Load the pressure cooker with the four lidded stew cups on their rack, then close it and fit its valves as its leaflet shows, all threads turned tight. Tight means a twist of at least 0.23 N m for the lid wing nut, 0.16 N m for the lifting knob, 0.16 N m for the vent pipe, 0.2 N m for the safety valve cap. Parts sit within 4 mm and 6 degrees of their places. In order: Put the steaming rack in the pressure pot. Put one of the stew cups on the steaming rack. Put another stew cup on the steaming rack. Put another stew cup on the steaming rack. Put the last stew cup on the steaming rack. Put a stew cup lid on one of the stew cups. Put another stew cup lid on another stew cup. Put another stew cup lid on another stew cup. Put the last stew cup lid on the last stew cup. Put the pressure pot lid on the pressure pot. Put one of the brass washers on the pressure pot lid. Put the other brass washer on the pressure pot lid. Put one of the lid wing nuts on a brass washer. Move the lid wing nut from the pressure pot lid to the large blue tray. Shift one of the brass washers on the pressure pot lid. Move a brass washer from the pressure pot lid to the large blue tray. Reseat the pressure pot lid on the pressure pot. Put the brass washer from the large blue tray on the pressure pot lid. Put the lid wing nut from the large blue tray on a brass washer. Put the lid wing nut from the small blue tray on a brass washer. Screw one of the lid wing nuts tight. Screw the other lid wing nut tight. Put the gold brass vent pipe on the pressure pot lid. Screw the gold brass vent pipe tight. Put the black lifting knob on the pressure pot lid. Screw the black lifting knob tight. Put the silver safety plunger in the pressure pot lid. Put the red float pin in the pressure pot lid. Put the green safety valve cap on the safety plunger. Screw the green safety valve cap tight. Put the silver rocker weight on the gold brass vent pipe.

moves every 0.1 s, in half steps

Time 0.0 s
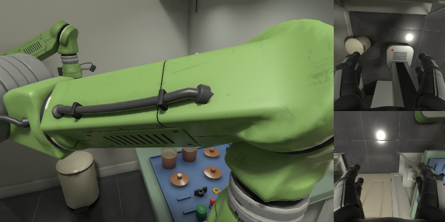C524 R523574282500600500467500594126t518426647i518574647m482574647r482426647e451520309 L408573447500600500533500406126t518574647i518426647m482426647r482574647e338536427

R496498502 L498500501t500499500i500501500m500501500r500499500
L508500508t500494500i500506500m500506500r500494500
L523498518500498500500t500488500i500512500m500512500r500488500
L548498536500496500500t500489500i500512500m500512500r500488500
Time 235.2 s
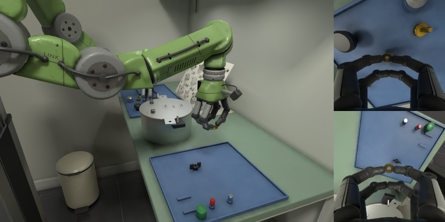C524 R534574389500600500423500436014t518485631i518515631m482502628r482488629e465524354 L473609530500600499506501600014t519510630i518480630m482494631r482506631e426535469

L499540498
L500530496
L498520496
L499508498
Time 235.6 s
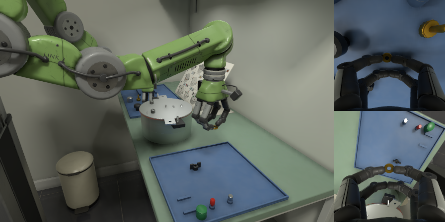C524 R534574389500600500423500436014t518485631i518515631m482502628r482488629e465524354 L473614530500600500506500600014t519510630i518479630m482494631r482506631e427534470

Lt500497499
hold
hold
L500500500
hold
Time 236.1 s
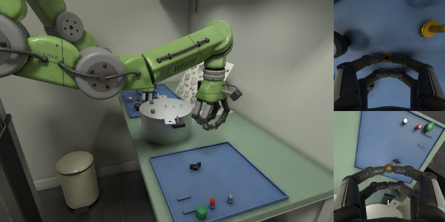C524 R534574389500600500423500436014t518485631i518515631m482502628r482488629e465524354 L473614530500600500506500600014t519510630i518479630m482494631r482506631e427534470

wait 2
Lm500507497r500493497
Lt500499500i500503499m500503499r500497499
Lt500501500i500499500m500499500r500500499
Lm500498500r500502500
Lt500502500i500498500m500497500r500503500
Lt500503500i500497500m500497500r500503500
Lt500504500i500495500m500496500r500504500
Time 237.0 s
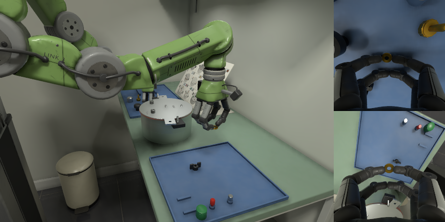C524 R534574389500600500423500436014t518485631i518515631m482502628r482488629e465524354 L473614530500600500506500600019t519512630i518477630m482492630r482508630e427534470

Lt500510501i500490502m500484500r500516500
Lt500512502i500490504m500479500r500520500
Lt500512502i500492503m500481500r500519500
Lt500509501i500493503m500494500r500506500
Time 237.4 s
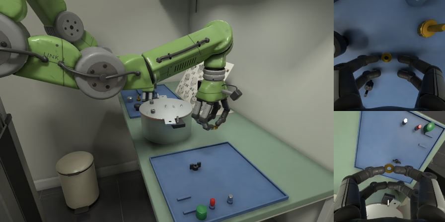C524 R534574389500600500423500436014t518485631i518515631m482502628r482488629e465524354 L473614530500600500506500600038t519525632i518471631m482472630r482528630e427534470

Li500492502m500501500r500499500
Lt500503499m500504500
Lt500498499i500502500
Lt500496500i500505500r500498501
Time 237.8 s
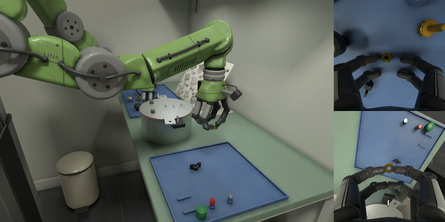C524 R534574389500600500423500436014t518485631i518515631m482502628r482488629e465524354 L473614530500600500506500600043t519528631i518469631m482475630r482525630e427534470

L498502494t500496500
Li500505500r500499500
Lt500500499i500502499m500502500r500498499
Rt500505498i500492496 Lt500498499i500505498m500506499r500494498
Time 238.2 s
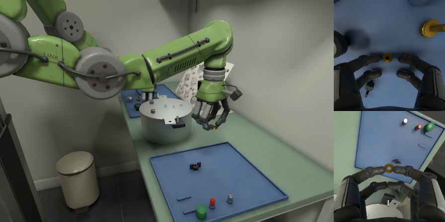C524 R534574389500600500423500436014t518485631i518515631m482502628r482488629e465524354 L473614530500600500506500600035t519524630i518474630m482477630r482523630e427534470

L497500499t500497499i500506498m500507498r500493498
Lt500497499
L498496496t500501501i500500502m500496502r500504502
L498492496i500498502m500494502r500506502
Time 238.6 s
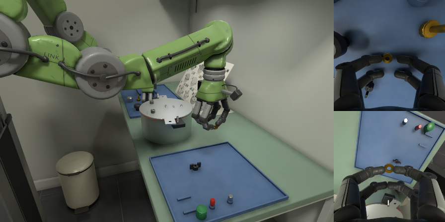C524 R534574389500600500423500436014t518485631i518515631m482502628r482488629e465524354 L473614530500600500506500600027t519522630i518478629m482482629r482518629e427535470

L500478496
L502462495
L508442477
L516422456498498501500
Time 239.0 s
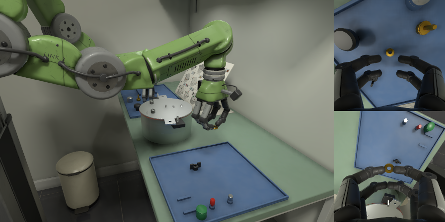C524 R534574389500600500423500436014t518485631i518515631m482502628r482488629e465524354 L474606527500600501506499600031t519524631i518476631m482476631r482524631e426535467

L527408430498496501500
L534402416498494501500
L538404405498494501500
L541404402498492501500
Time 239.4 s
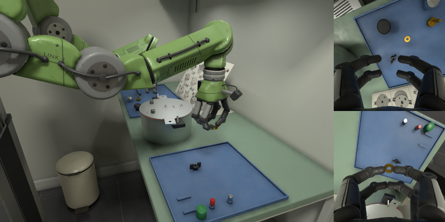C524 R534574389500600500423500436014t518485631i518515631m482502628r482488629e465524354 L479588513500600501503499600032t519524631i518476631m482476631r482524631e425537458

L542420395498492501500
L547442386498492501500
L549464377496492502500
L552478371496492502500
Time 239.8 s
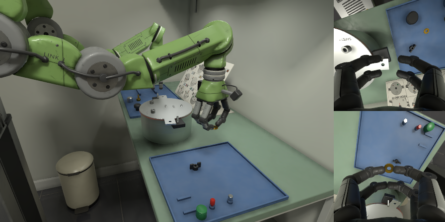C524 R534574389500600500423500436014t518485631i518515631m482502628r482488629e465524354 L489575487500600501496499600032t519524631i518476631m482476631r482524631e426536449

L553490369498492501500
L554494368498492501500e517498458
L549500377497492499500e519498464
L542504391497492499500e520498470
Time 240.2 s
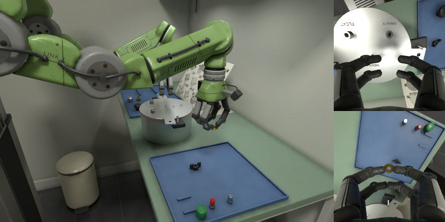C524 R534574389500600500423500436014t518485631i518515631m482502628r482488629e465523354 L500574461500600501490499600032t519524631i518476631m482476631r482524631e429536441

L529512420497494499500
L518516451
L508514477497498499500
L501508491
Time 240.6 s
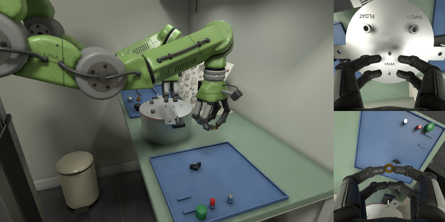C524 R534574389500600500423500436014t518485631i518515631m482502628r482488629e465524354 L503577452500600500488500599032t519524631i518476631m482476631r482524631e430537437

hold
L497500499
hold
hold
hold
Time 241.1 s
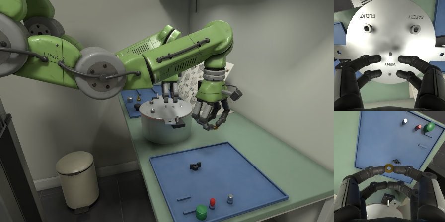C524 R534574389500600500423500436014t518485631i518515631m482502628r482488629e465524354 L503578452500600499488501599032t519524631i518476631m482476631r482524631e430537437

L500506500
L500516500502500499500
L500528500
L498536501
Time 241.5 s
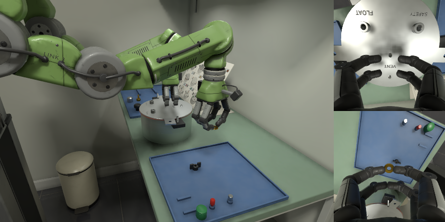C524 R534574389500600500423500436014t518485631i518515631m482502628r482488629e465524354 L504582452500600500488500599032t519524631i518476631m482476631r482524631e430538437

L498532501
L497524499500500500500
hold
hold
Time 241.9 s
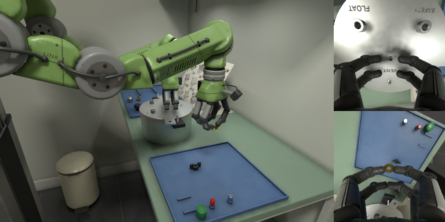C524 R534574389500600500423500436014t518485631i518515631m482502628r482488629e465524354 L504585452500600500488500599031t519524630i518477630m482476630r482524630e429540437

hold
Lt500496500i500502500m500502500r500498500
Lt500494500i500504500m500505500r500495500
hold
Li500504501m500504501r500496501
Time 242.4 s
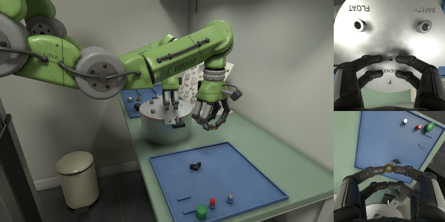C524 R534574389500600500423500436014t518485631i518515631m482502628r482488629e465524354 L504586452500600500488500599024t519519630i518479630m482479630r482521630e429540437

L496504500t500498501i500504501m500504501r500496501
Li500504501m500504501r500496501
Lt500498500i500505500m500505500r500495500
Lt500497500i500505500m500505500r500495500
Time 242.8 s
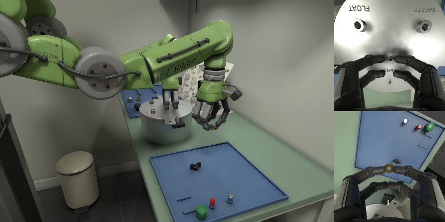C524 R534574389500600500423500436014t518485631i518515631m482502628r482488629e465524354 L504585452501600500488500599016t519517630i518484630m482485631r482516631e429540437

Lt500497500i500505500m500505500r500495500
Lt500497500i500504500m500505500r500495500
Lt500497500i500504500m500504500r500495500
Lt500497501i500504501m500504501r500496501
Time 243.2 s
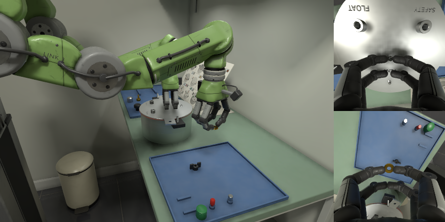C524 R534574389500600500423500436014t518485631i518515631m482502628r482488629e465524354 L504586452501600500488500599007t519513630i518490630m482490630r482510630e429540437

Lt500496501i500504501m500504501r500496501
Lt500502501i500499501m500504501r500496501
Lt500497498i500505497m500505497r500495497
Lt500490493i500515489m500514489r500486489
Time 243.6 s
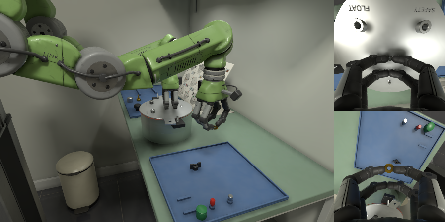C524 R534574389500600500423500436014t518485631i518515631m482502628r482488629e465524354 L504585452501600500488500599005t519512631i518491631m482493631r482507631e429540437

Lt500483488i500524481m500522481r500478481
Lt500483488i500524481m500524480r500476480
Lt500482488i500526481m500525480r500475480
hold
Lm500524481r500476481
Li500526480
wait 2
L497500499
L497496499
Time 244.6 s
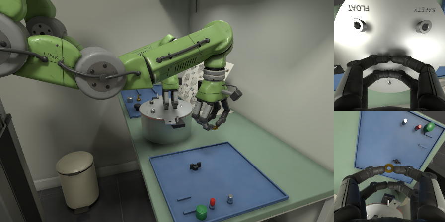C524 R534574389500600500423500436014t518485631i518515631m482502628r482488629e465524354 L504586452500600500488500599002t519510630i518492630m482495629r482505629e429540437

L497492499
L497486499
L497480499
L497474499i500526477
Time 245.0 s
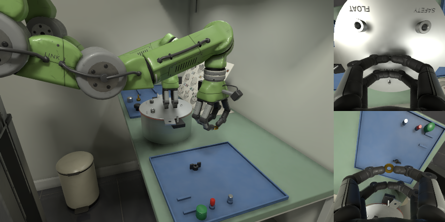C524 R534574389500600500423500436014t518485631i518515631m482502628r482488629e465524354 L504584452500600500488500599002t519510631i518492631m482495629r482505629e429539437

L497472499
L499466498
L499470498
L500474500
